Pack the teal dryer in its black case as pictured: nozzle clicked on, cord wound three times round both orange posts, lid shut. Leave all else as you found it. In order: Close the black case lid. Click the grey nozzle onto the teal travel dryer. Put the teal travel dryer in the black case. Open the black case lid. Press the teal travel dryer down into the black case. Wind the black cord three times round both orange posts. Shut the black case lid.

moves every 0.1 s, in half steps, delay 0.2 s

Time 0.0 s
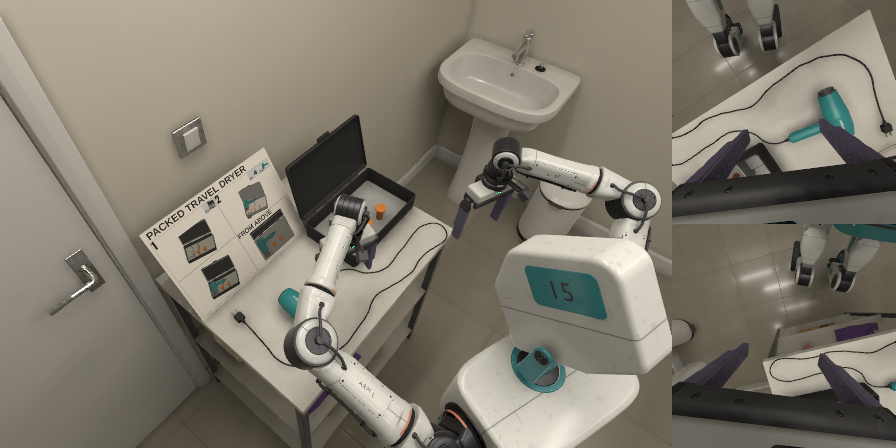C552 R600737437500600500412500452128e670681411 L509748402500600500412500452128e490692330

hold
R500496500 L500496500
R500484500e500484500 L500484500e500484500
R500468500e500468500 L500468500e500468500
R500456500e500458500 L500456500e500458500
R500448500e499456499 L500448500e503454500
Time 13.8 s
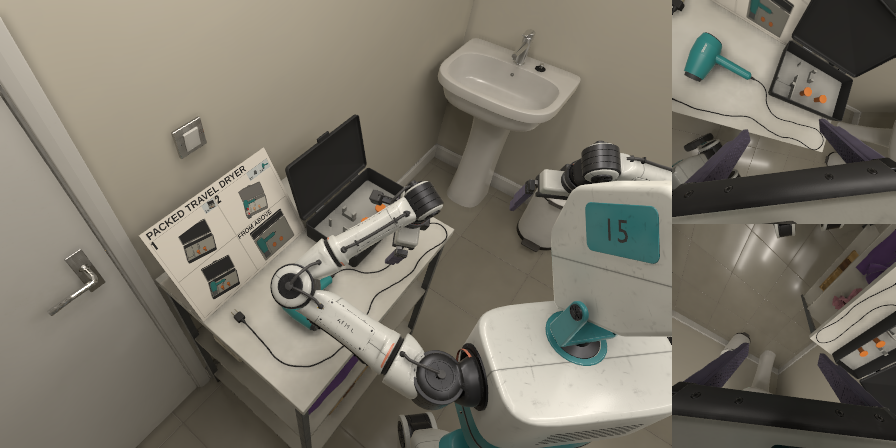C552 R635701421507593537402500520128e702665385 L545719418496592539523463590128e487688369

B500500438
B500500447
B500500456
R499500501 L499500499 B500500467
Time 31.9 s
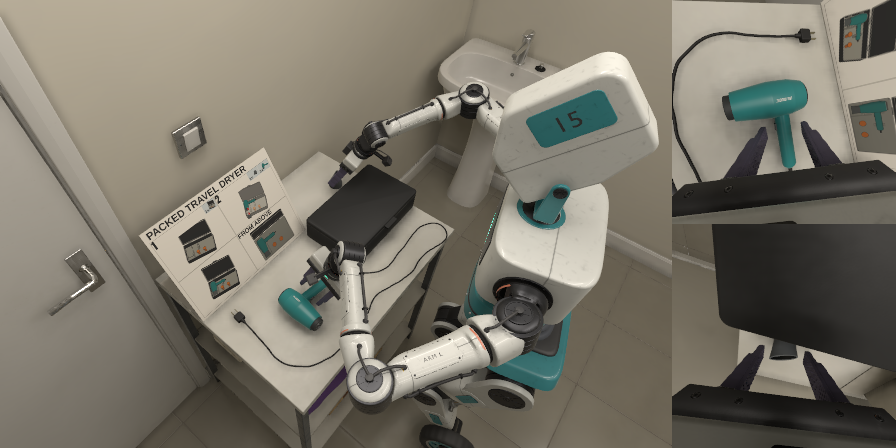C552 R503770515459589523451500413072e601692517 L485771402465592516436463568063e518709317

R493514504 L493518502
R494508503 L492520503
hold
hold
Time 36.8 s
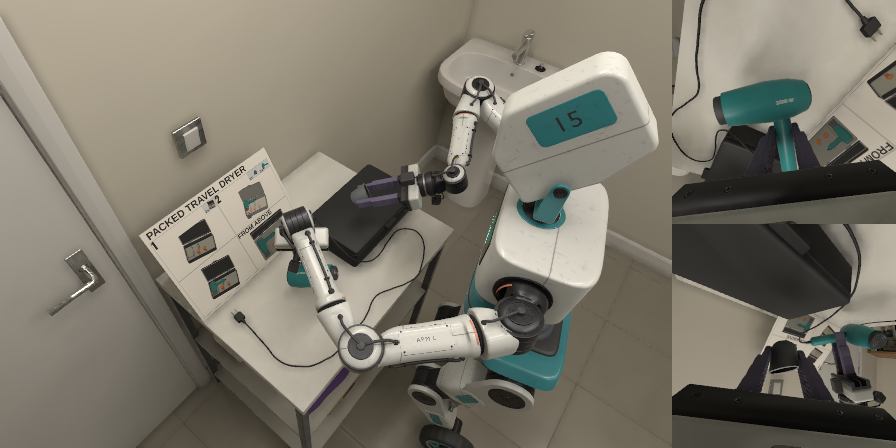C552 R518728447406533507494504400046e599686515 L482750421506594535401508494029e514704334

R508494392508488518500e412518415 L499486513505484489500
R508496392508488518500e421520406 L499492507504490493500
R504498399505490518500e433526410 L500496503503494494500
R496500411505490518500e449524420
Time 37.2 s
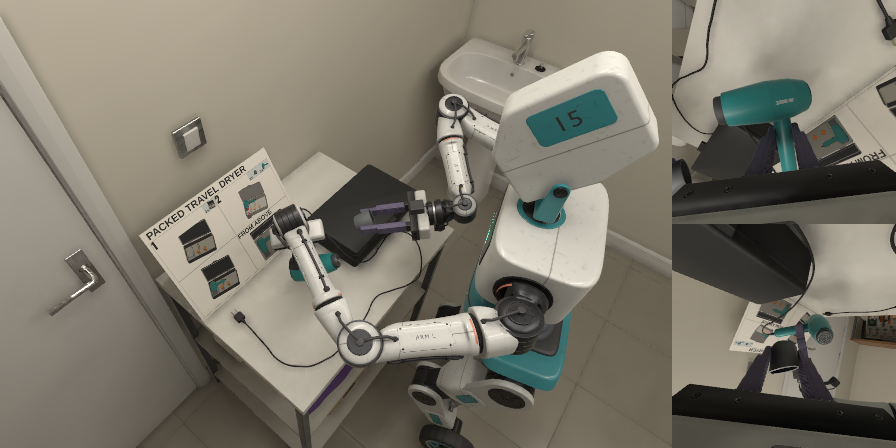C552 R520727423402520500501508400046e580691497 L482748424509592539403517484029e513704335

R482508434505490515500e468516440 L500496500500500500500
R470516459505490513500
R460522481505492510500
R456526494503494508500
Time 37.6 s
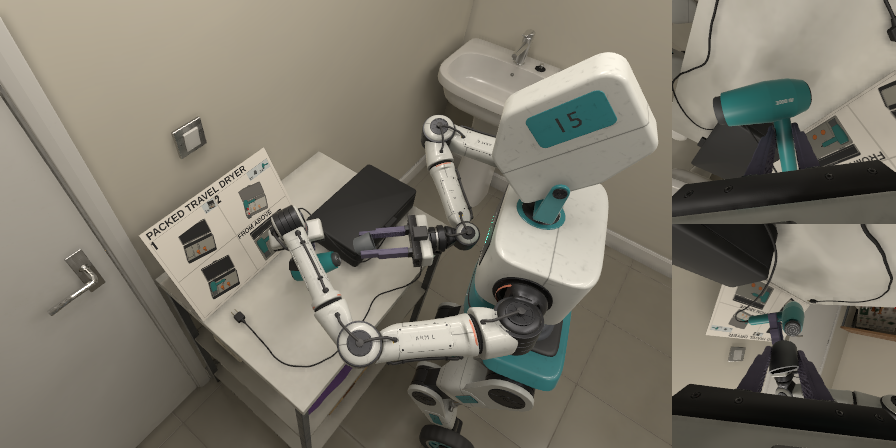C552 R515729410401508494506512401046e572695484 L482747424509591540403517484029e513704335

R463520498503494506500
R477512498502496504500e499500501
R490506499e498494496
Re498498496
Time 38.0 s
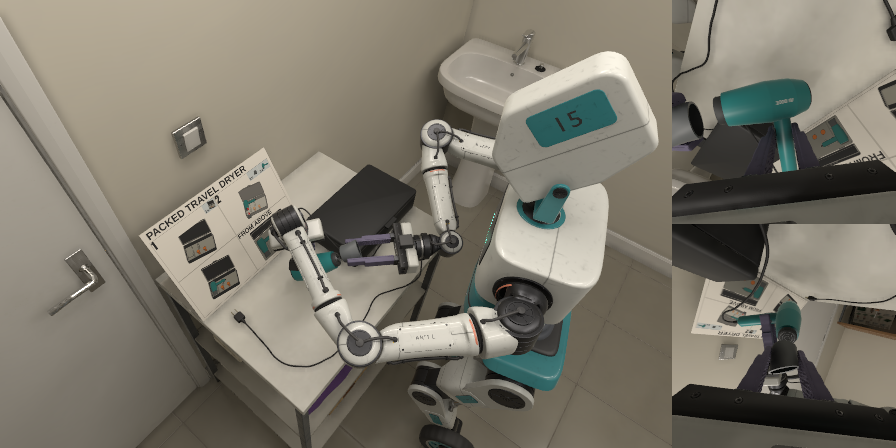C552 R508733410400504491509514401046e572697483 L482747424509591540403517484029e513704335

hold
R500498503
hold
R500502500500500503500
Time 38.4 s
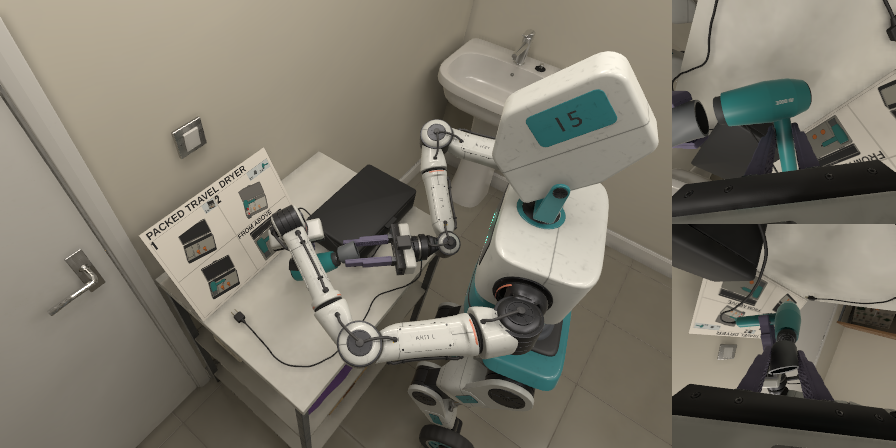C552 R508733410400504491509514401046e571697483 L482747424509591540403517484029e513704335

R499512499498500511500
R496520499495498520500
R492518500495496523500
R492512500498496517500
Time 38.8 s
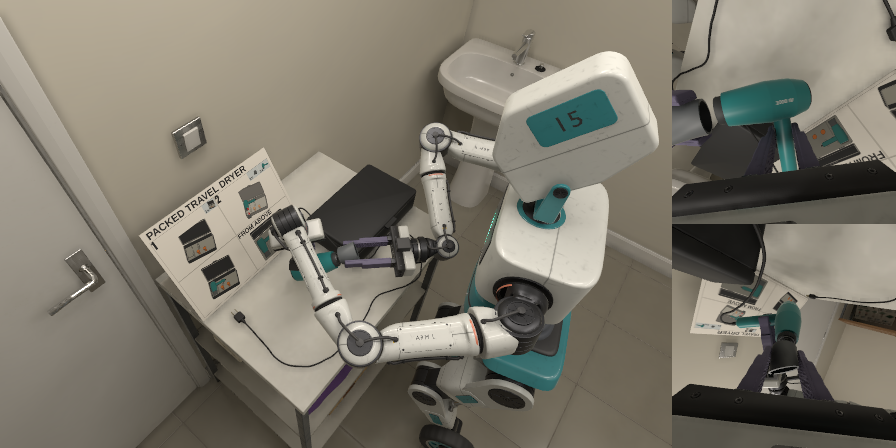C552 R507736410401494491509512401046e571701482 L482747424509591539403517484029e513704335

R494506500499496507500
R493502499
R493498499
R491494497500502497500
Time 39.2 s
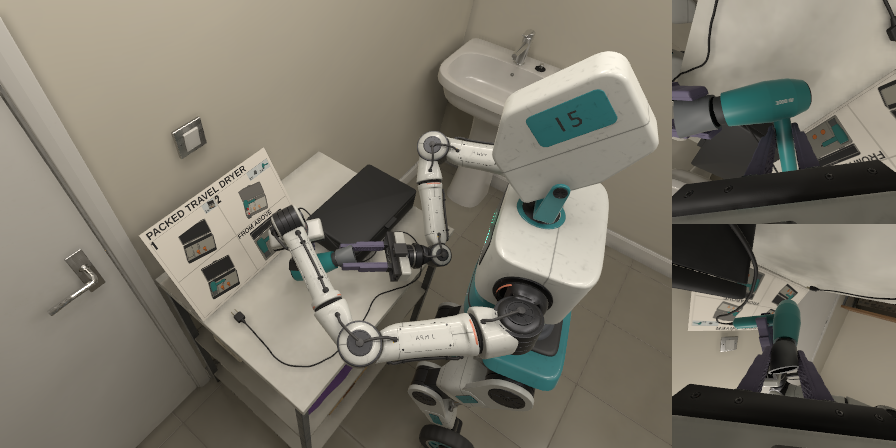C552 R505737410401489488510512401046e571705481 L482747424509591540403517484029e513704335

R491494497502504489500
R490498499505508483500e497478500 L503500500
R487502502502506489500e497486494
R484506502503506497500e495498490
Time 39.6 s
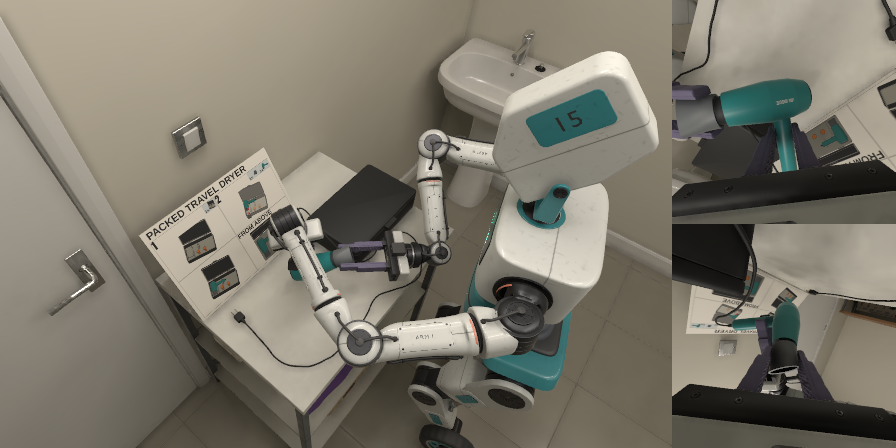C552 R504737409400497491508513401046e571702481 L482747424510591539403517484029e513704336

R479510502504508501500e494510483
R472512504504510501500e494514480
R469512504504510501500e494512480
R472512507e495506485
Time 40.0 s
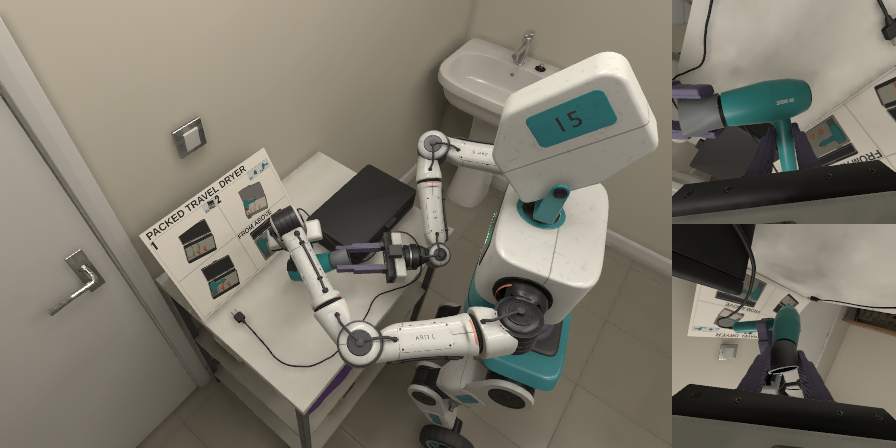C552 R502739409400498495505515401046e570703478 L480748424508591540402515485029e513704335

hold
R488502513501504499500
R499494513500500494500
R507490512497498494500
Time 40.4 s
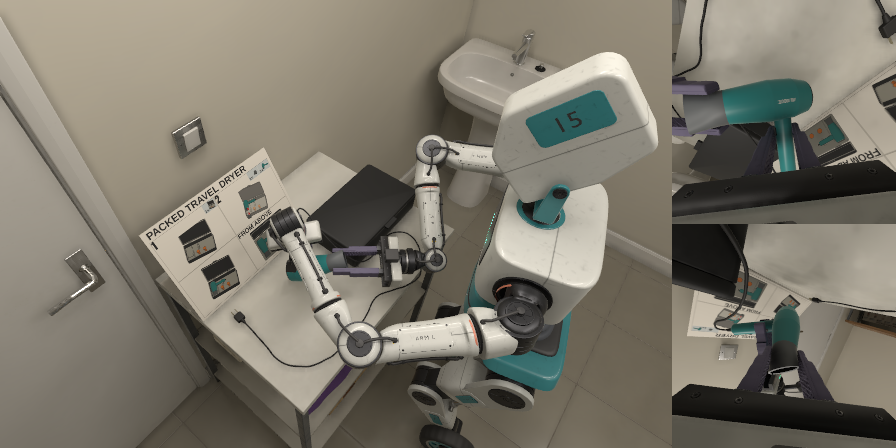C552 R501739408400498496504516401045e569704476 L480748424508591540402515485029e513705335

R512488511496496496500
R510490507497498497500
R507494504
hold
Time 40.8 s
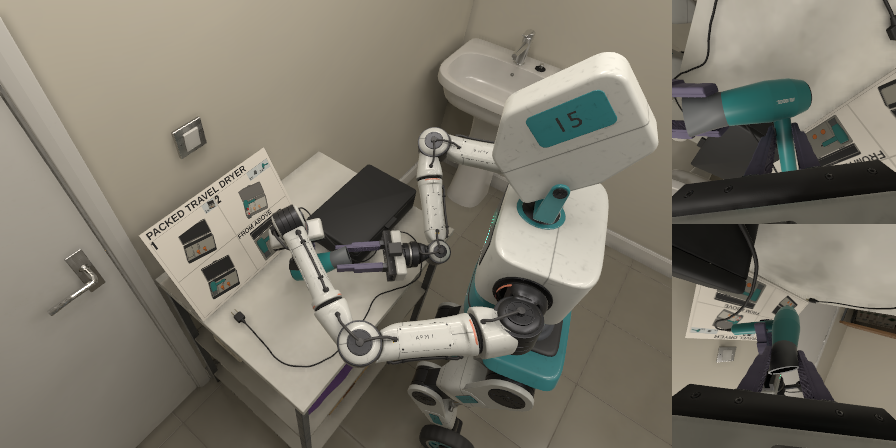C552 R503738410400502492508514401045e571701481 L482747424510591539403518483029e513704336

hold
R501498501499500501527
hold
hold
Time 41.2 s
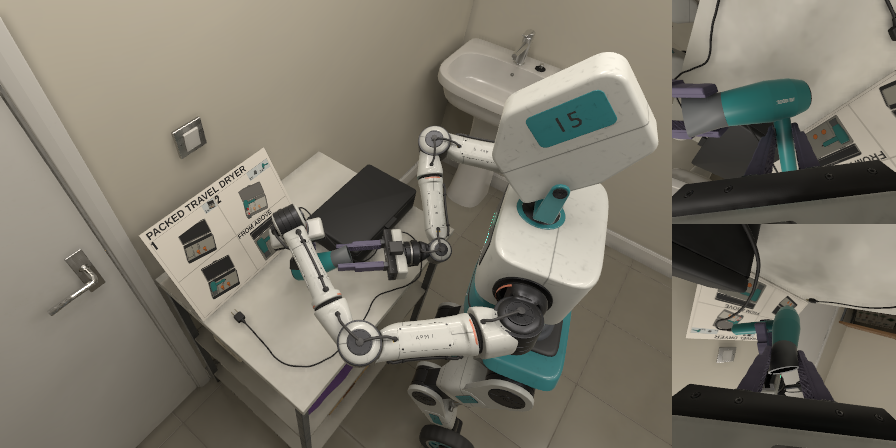C552 R503738410400502492508514401045e571701481 L482747424510591539403517483029e513704336

hold
hold
hold
hold
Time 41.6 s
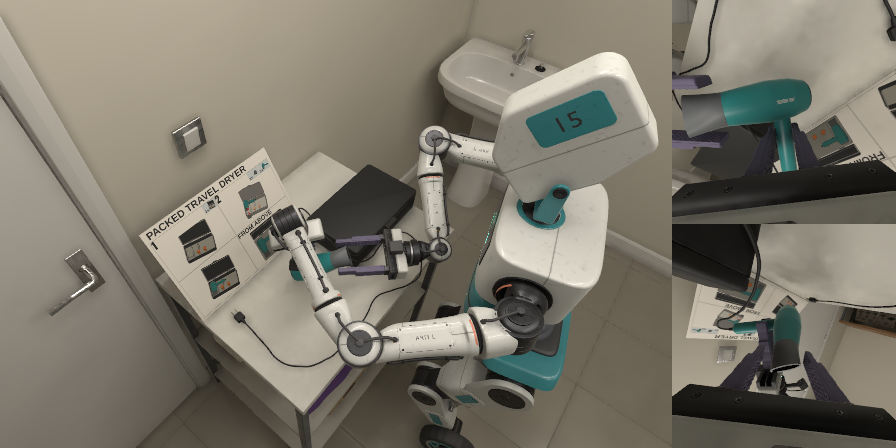C552 R504737410400502492508513401072e571701482 L482748424509591540403517484029e513705335

hold
R503500500
R506498500
R511496500
R526492502e500492500
R541490503
